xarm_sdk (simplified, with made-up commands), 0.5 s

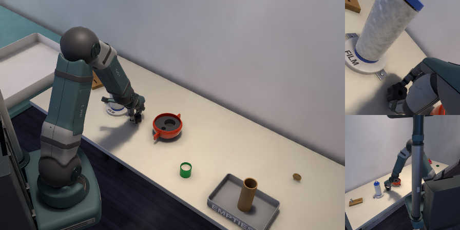R 405 323 24, 0 0 -100, 75 66 0, 18, tips 15 23 124, 15 69 125, 7 44 71. Base. Camera 29 -733 1050, 34 66 -67, 91 -42 4
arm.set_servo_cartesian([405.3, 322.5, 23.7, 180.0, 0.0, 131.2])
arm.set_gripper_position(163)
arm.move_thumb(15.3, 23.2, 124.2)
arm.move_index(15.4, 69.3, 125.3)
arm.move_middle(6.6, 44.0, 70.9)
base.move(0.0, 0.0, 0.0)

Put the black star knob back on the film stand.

arm.set_servo_cartesian([405.3, 322.7, 34.5, 180.0, 0.0, 131.2])
arm.set_gripper_position(30)
arm.move_thumb(15.5, 30.8, 122.4)
arm.move_index(15.6, 61.1, 123.4)
arm.move_middle(6.6, 44.1, 65.9)
